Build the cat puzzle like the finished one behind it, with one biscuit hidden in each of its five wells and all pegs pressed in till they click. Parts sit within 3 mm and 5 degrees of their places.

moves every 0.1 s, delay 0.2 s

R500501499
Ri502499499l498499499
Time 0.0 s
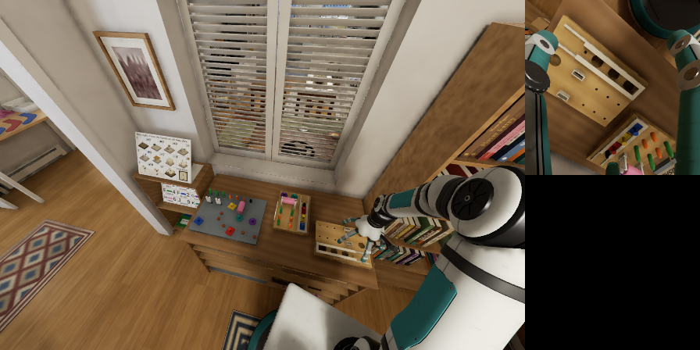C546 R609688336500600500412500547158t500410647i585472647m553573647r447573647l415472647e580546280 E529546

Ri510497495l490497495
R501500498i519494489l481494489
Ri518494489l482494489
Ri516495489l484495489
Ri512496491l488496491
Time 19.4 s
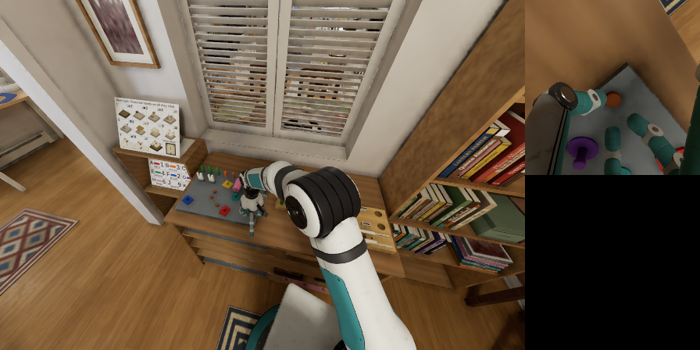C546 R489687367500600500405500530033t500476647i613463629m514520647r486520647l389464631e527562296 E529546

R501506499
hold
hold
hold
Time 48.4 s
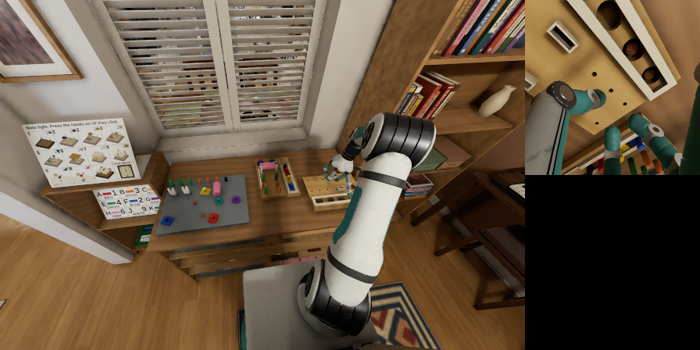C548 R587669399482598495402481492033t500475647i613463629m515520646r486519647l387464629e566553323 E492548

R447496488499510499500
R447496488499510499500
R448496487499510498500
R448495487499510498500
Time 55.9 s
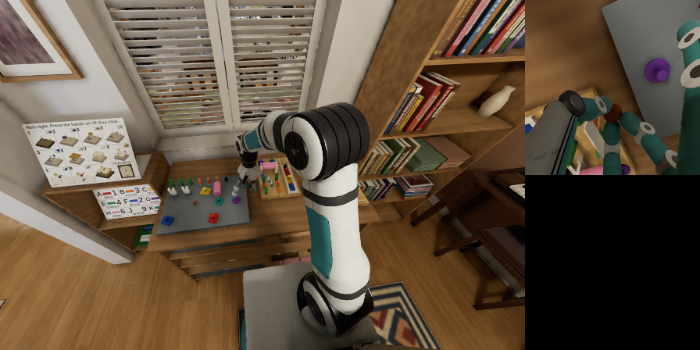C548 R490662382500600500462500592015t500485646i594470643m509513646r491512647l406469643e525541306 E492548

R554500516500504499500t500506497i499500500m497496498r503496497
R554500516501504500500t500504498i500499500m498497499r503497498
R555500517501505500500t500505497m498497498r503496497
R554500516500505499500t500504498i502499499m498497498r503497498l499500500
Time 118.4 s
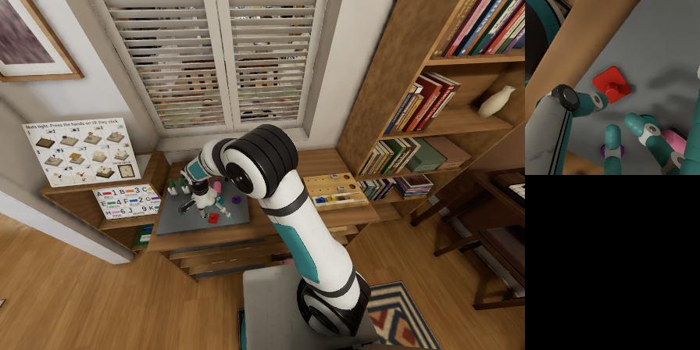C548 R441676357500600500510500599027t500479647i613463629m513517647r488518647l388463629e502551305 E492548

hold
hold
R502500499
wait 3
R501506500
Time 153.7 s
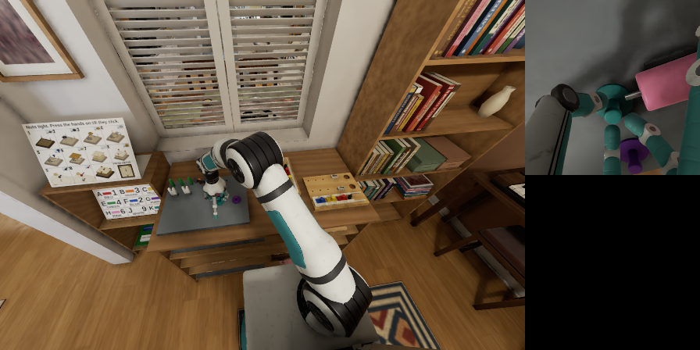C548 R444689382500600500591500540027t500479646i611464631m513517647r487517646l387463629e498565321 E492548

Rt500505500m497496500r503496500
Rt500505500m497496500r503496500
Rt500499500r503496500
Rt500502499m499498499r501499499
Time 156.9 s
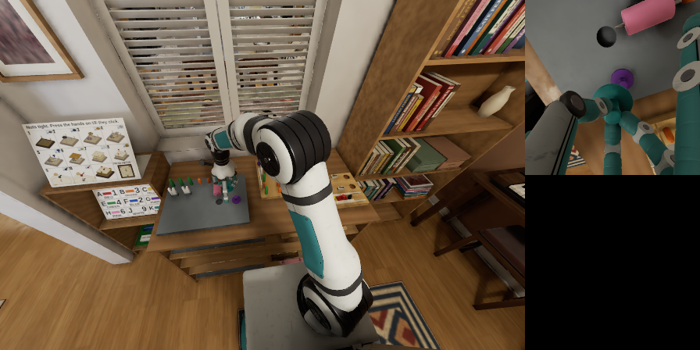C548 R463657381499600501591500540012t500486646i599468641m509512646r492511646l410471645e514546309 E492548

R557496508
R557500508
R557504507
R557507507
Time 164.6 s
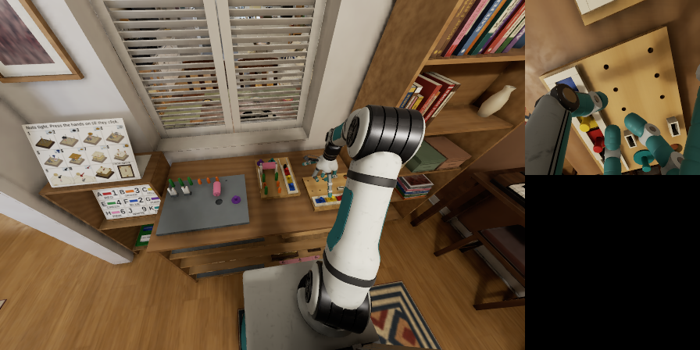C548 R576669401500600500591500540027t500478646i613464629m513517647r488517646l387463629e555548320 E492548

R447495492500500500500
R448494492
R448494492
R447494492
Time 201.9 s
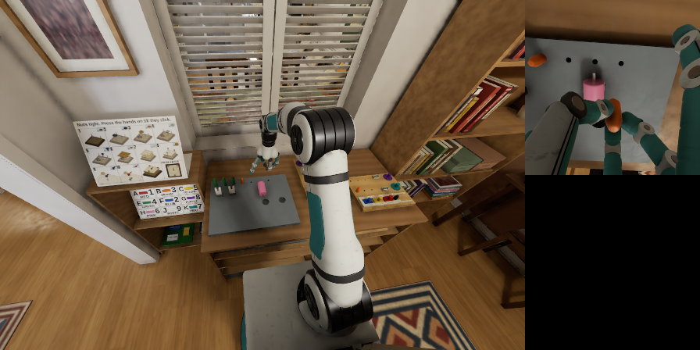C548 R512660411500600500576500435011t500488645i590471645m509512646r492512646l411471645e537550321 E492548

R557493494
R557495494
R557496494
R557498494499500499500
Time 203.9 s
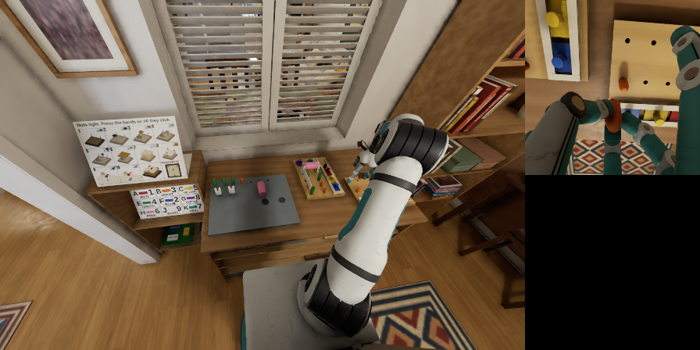C548 R631663401502600496576496435011t500488645i589471645m508512645r492512646l411471645e584558322 E492548

R526539497500500499500
R513532498
R505520500
R502509499500500500500
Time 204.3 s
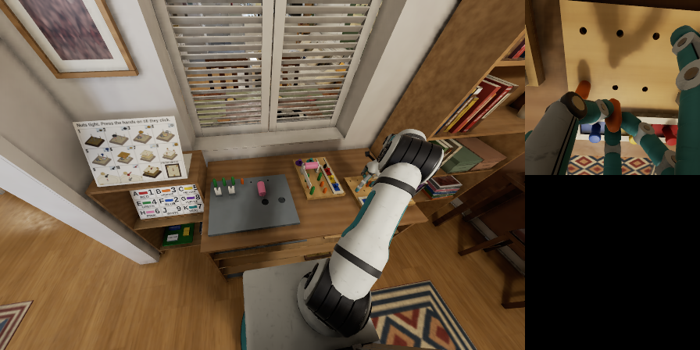C548 R645678400502600496576496435011t500488645i589471646m508512645r492512646l411471645e594571327 E492548

hold
Rt500533472r521471469
hold
hold
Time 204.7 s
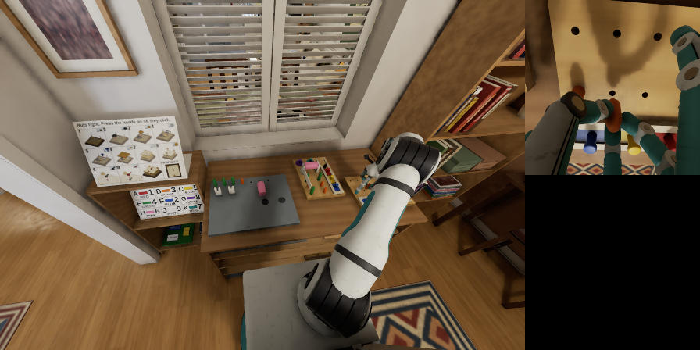C548 R646681400502600496576495435011t500488645i589471646m508512645r492512646l411471645e595573328 E492548

R500501500
R500502501
hold
hold
hold
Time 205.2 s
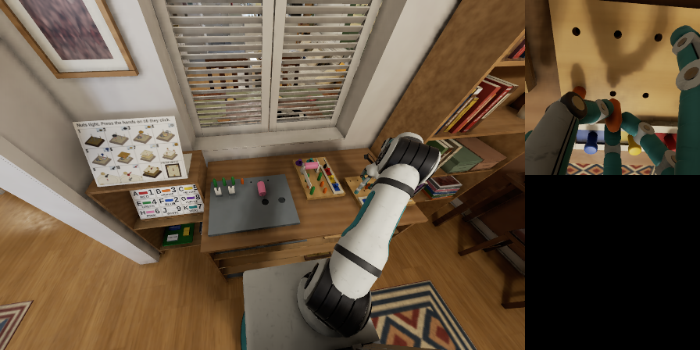C548 R645682400503600496576495435011t500488645i589471646m508512645r492512646l411471645e595573328 E492548

R501506499
R502512499
R502514499
R502512499
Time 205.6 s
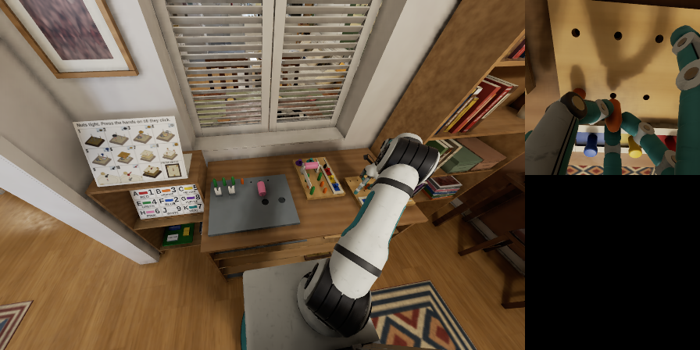C548 R645683400503600496576495435011t500488645i589471646m508512645r492512646l411471645e595574328 E492548

R501507499
hold
hold
R501508499
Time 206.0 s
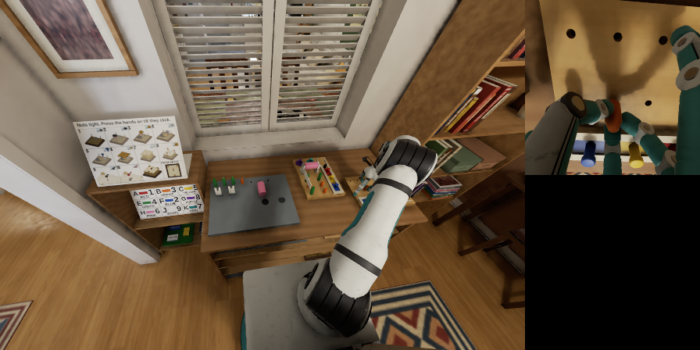C548 R646686400503600496576495435011t500488645i589471646m508512645r492512646l411471645e596575329 E492548

R501512499
R501515499
R501517499
R500520498t500535468m481472473r520472473
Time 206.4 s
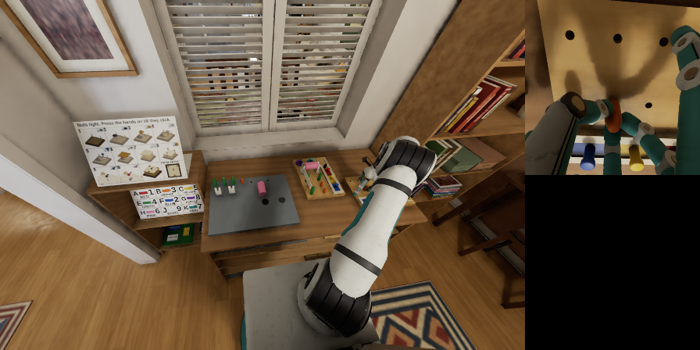C548 R646687401503600496576496435011t500488645i589471646m508512645r492511645l411471645e596576330 E492548

R501518498
R501519498
hold
hold
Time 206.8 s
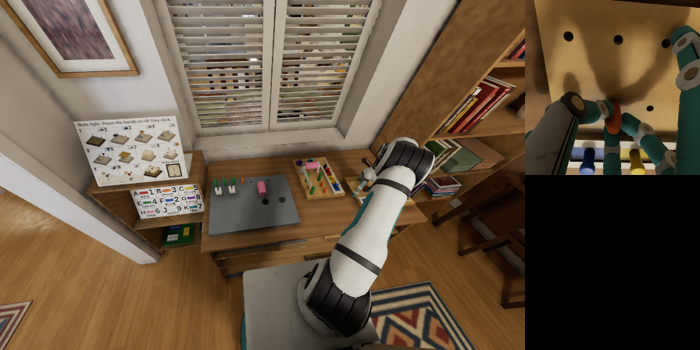C548 R646688402503600497576496435011t500489644i589471646m507512645r491512645l411471645e597577331 E492548

R501514498
R501510498
R501506498
R501503498t500527478m485478482r517478481
R501502498t500510494m494492495r506492495
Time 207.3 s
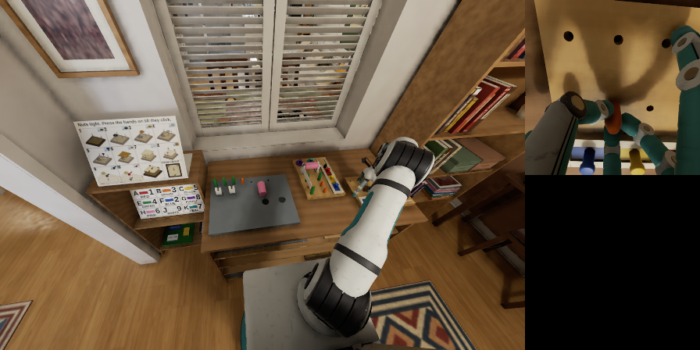C548 R646688401503600496576495435011t500489644i589471646m507512645r491512645l411471645e597577331 E492548

Rt500500499m499500500r500500501
Rt500500499m500501500r500501500
Rt500500499r500500499
Rm500500499r500501499
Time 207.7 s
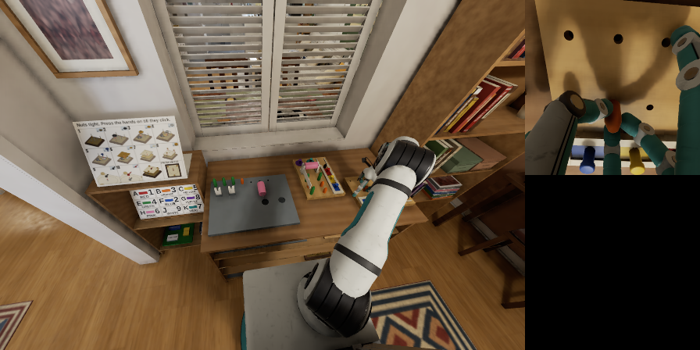C548 R646688401503600496576495435015t500486645i589471646m508513646r490513646l411471645e596577330 E492548

Rt500499499m501502499r498502499
Rt500498500
hold
hold
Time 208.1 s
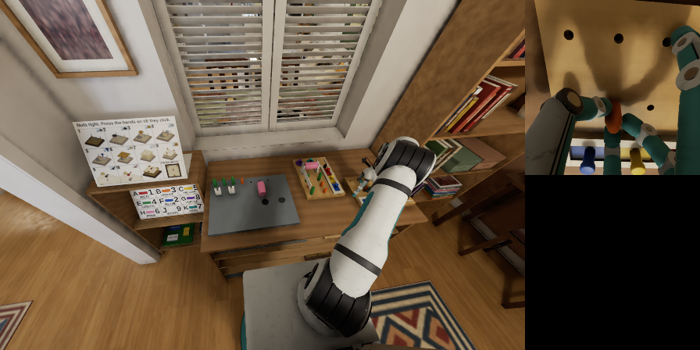C548 R646688400503600496576495435018t500485644i589471646m509515645r489514645l411471645e596577329 E492548

hold
Rt500498501i509497495m501500501r500501501l491497495
Rt500497501i513496492m502501501l487496492
Rt500496501i518495489m502501501r500501501l484495489
Rt500497501i513496491r500501501l488496491
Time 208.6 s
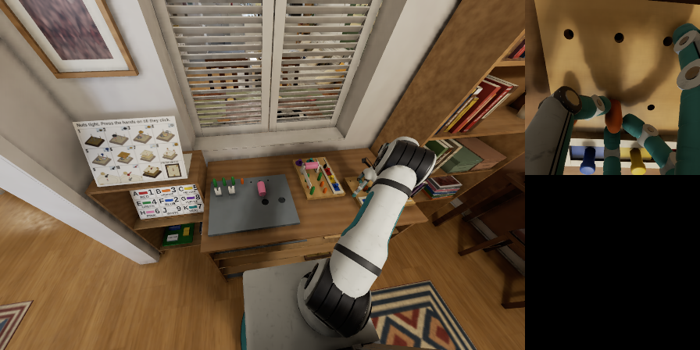C548 R646688400503600496576495435021t500483645i593469643m510516645r488516645l406470643e596576329 E492548

R501500500t500498501i511497492m501501501l490496492
R501493500i506498494
R501485499l495498496
R500476499i502499498
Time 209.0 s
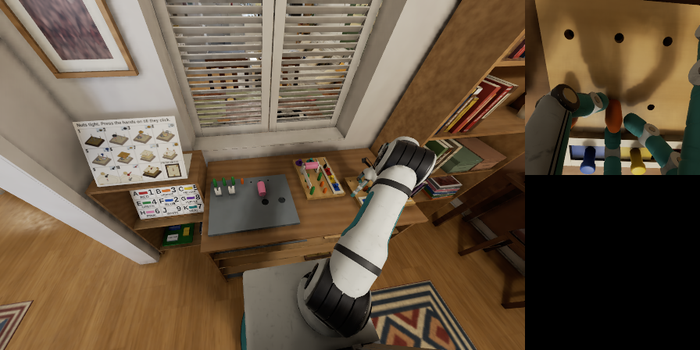C548 R645688400503600496576495435026t500479646i610465632m512517646r488517647l391465632e596576329 E492548

R497469499500499500500
R486464501500495501500
R473463502500492501500
R461469502500489501500
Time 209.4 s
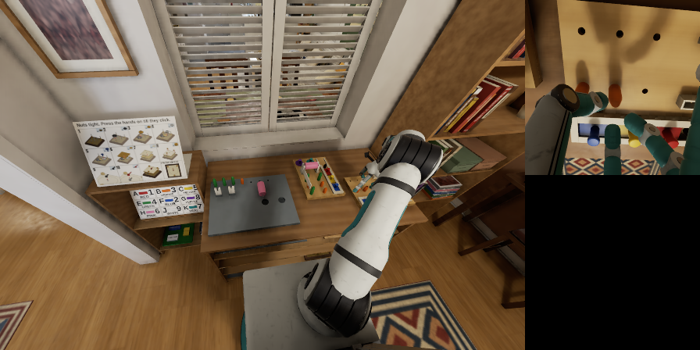C548 R644676400503600496577495436026t500479646i613463629m512517646r488517647l387463629e594571327 E492548

R453477502500487501500
R449485503500486501500
R448490504500485501500
R447494503499484501500
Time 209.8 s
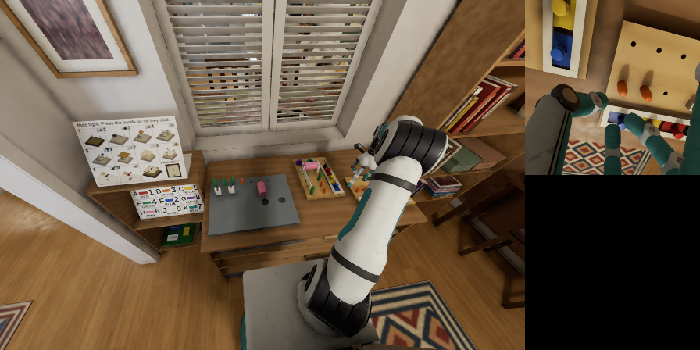C548 R629664401503600497585496448026t500479646i612463629m512517646r488517647l387463629e584559322 E492548

R447496503499485502500
R446498503500485502500
R446499503500485501500
R446500503500485501500
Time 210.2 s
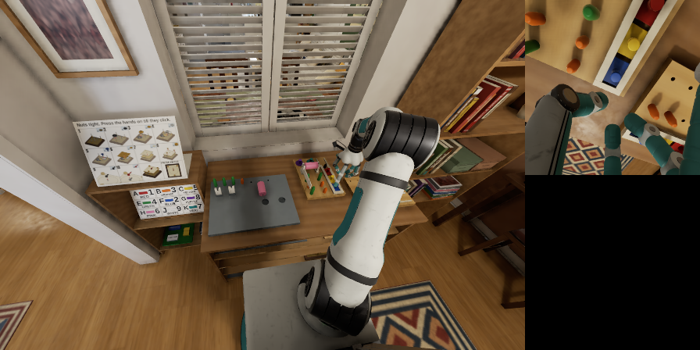C548 R605661403502600497595497469026t500479646i612463629m512517646r488517647l387463629e573551320 E492548

R447501504500485502500
R447501504500484502500
R447501503500484501500
R446501503501485501500
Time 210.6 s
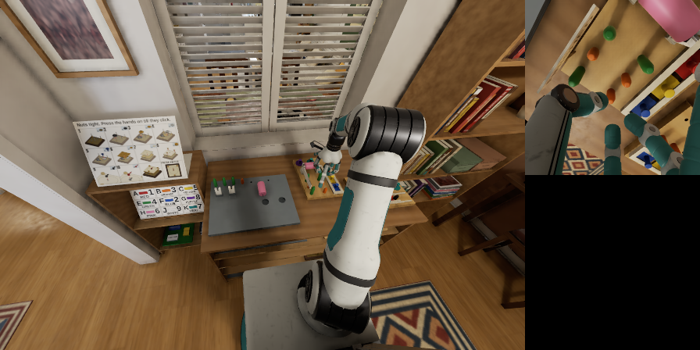C548 R579660404502600497600498494026t500479646i612463629m512517646r488517647l387463629e564547318 E492548

R446501503501485501500
R447501503500485501500
R447501503500485502500
R447501503500485502500
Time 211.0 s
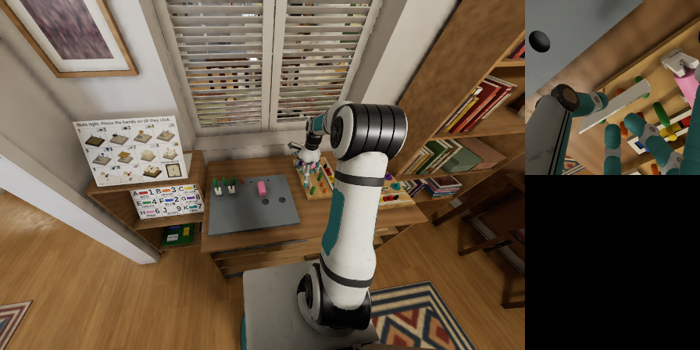C548 R555660406502600499599498517026t500479646i612463629m512517646r488517647l387463629e555546317 E492548

R447501503500485501500
R447501503500484501500
R446501503501484501500
R446501503501485501500
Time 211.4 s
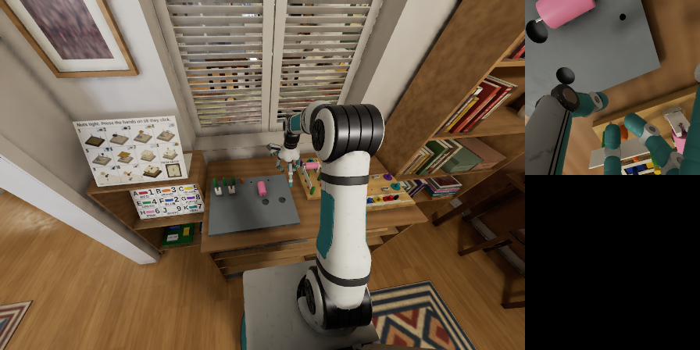C548 R531660407502600499592499539026t500479646i612463629m512517646r488517647l387463629e546546318 E492548

R447501503500485501500
R447503503500485501500
R447506503501485501500
R448509502501485501500
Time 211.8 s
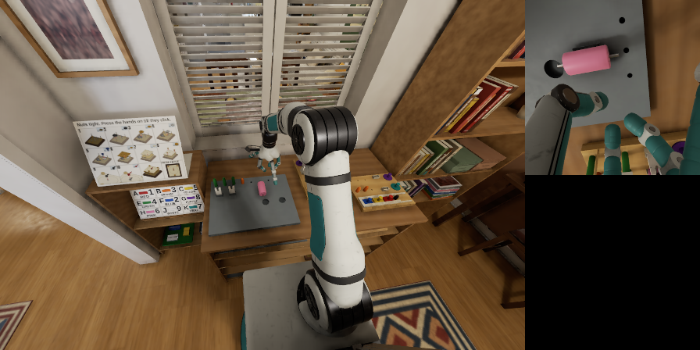C548 R507661409501600499580499559026t500479646i612463629m512517646r488517647l387463629e537549320 E492548

R450513502500485501500
R454522502500487501500
R461529502500489501500
R477529501501493501500
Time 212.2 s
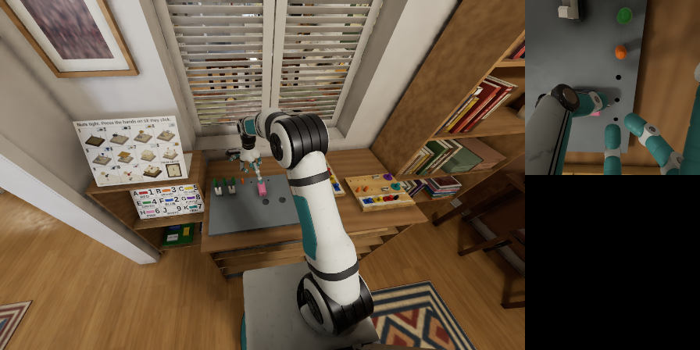C548 R485665410501600500565499576026t500479646i612463629m512517646r488517647l387463629e527555324 E492548

R491523500501497501500
R499512499
hold
R502500499
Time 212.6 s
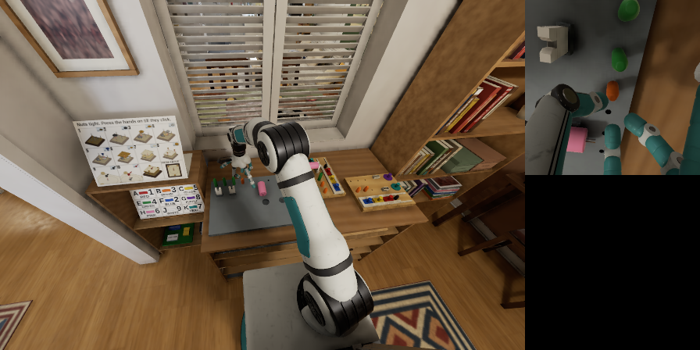C548 R475676410501600500559500581026t500479646i612463629m512517646r488517647l387463629e520563328 E492548

hold
R502501499
R502506499
R502513499
R502522499
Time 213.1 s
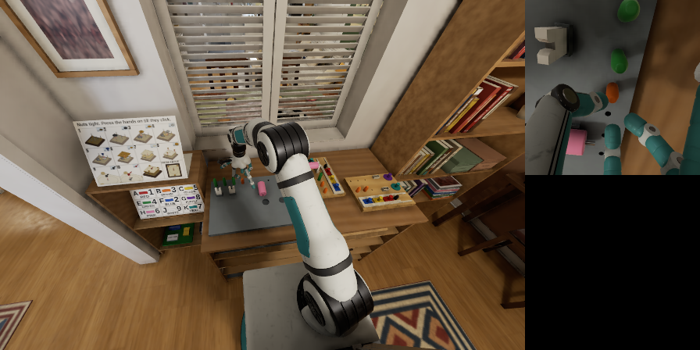C548 R475677411500600500559499581026t500479646i612463629m512517646r488517647l387463629e520563328 E492548

R502527498
R502523499
R502515499
R501506499
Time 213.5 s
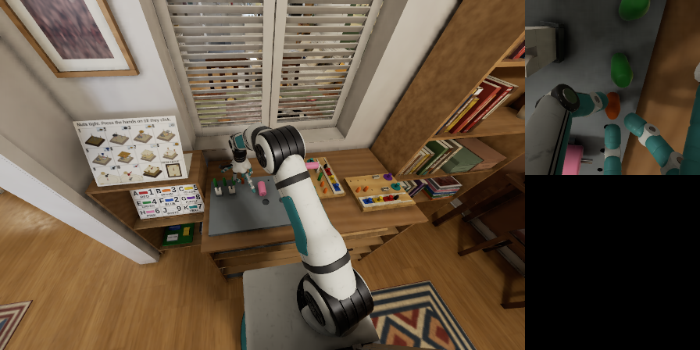C548 R476687410500600500559500581026t500479646i612463629m512517646r488517647l387463629e519567331 E492548

hold
hold
hold
Rt500501500m499499500r501498500
Rt500504500m497496500r503496500
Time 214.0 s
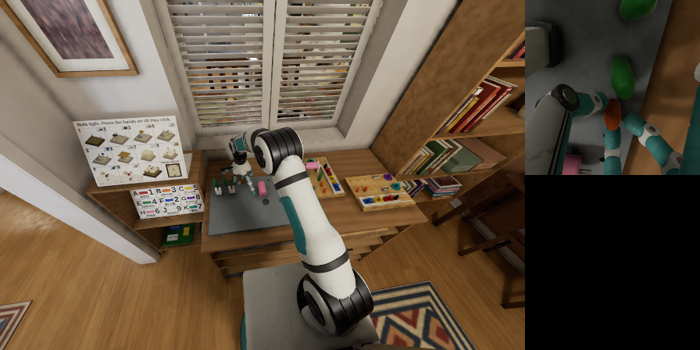C548 R475689410500600500559499581026t500479646i612463629m512517646r488517647l387463629e518569332 E492548

Rt500504500r503496500
Rt500505500m497496500r503495500
Rt500505500m497496500r503495500
Rt500505500m497496500r503495500
Rt500507496m496494496r505494496
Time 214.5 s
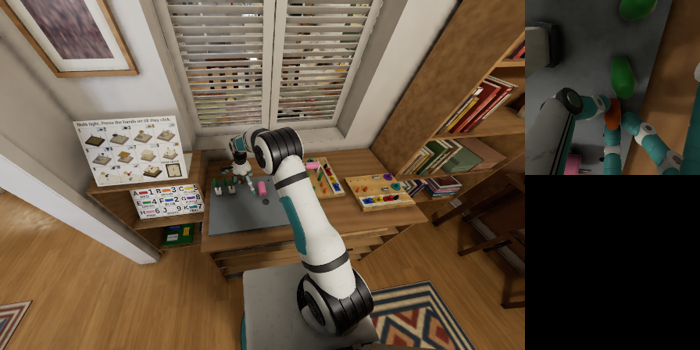C548 R475689410500600500559499581018t500483646i612463629m510514647r490514647l387463629e518569332 E492548

Rt500522484i496501504m488483486r513482485l503501503
Rt500534470i494502505m481474474r520473472l506502505
Rt500537466i494502505m479472471r521471469l506502505
Rt500536467i494502505m480472472r521471470l506502505
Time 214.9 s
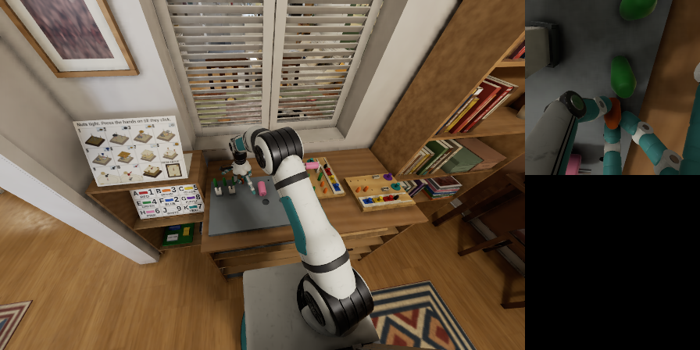C548 R475689410500600500559499581012t500485646i612464630m508511646r492511647l388463630e518569332 E492548

Rt500535468i494502505l506502505
Rt500535469i494502505l506502505
Ri494502504l506502504
hold
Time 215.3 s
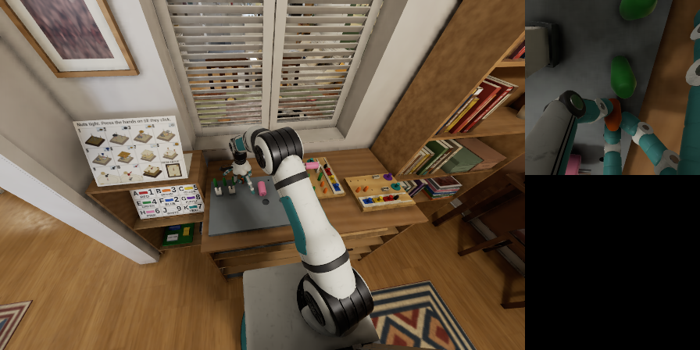C548 R475689410500600500559499581011t500487645i604466636m508511646r493511646l395466636e518569332 E492548

hold
Ri496501502l504502503
R502500498i495502503l505502503
R502499498
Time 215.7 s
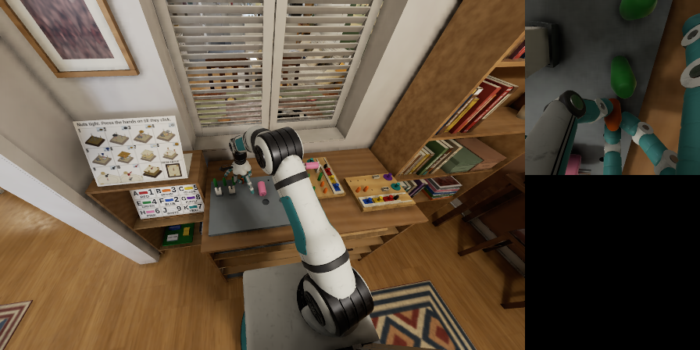C548 R475689410500600500559499581011t500487645i598468641m508511646r493511646l402468640e518569332 E492548

Ri496501502l501500501
Rl502500501
Ri498501501l501500500
Ri498501501l498499499
R501496498i498501501l500500499
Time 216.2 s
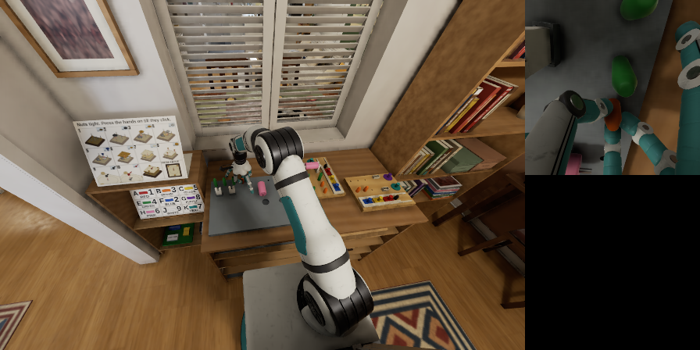C548 R476689410500600500559499581011t500487645i592470644m508511646r493511646l407469644e518569332 E492548

R501488498
R503476499i498500501l500500499
R507465499l503501501
R516458499
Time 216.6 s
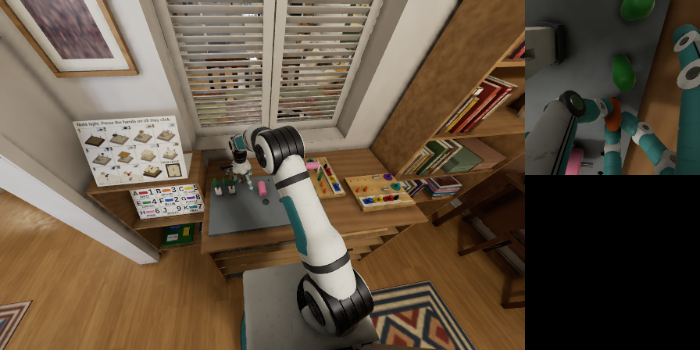C548 R476685410500600500559499581011t500487645i590471645m508511646r493511646l407470643e519567331 E492548

R528457500
R539462501
R547470501
R551477501
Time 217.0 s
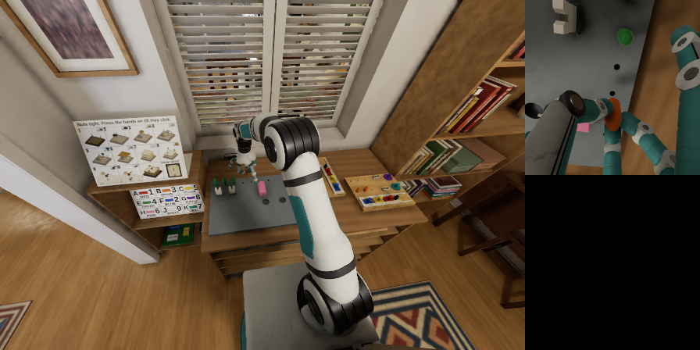C548 R484668411500600501559499581011t500487645i589471646m508511646r493511646l410470644e524558326 E492548

R554482501
R555487501
R556490501499499499500
R556492501
